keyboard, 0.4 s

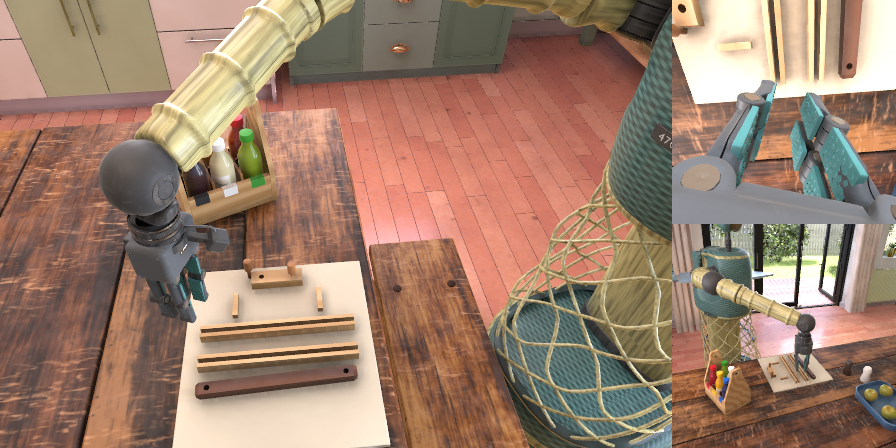R -223 618 453, 1 100 -1, -27 0 -96, 27. Camera 741, 0 71 70, 100 0 0

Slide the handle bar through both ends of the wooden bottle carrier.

> d7 f29 s46 q16
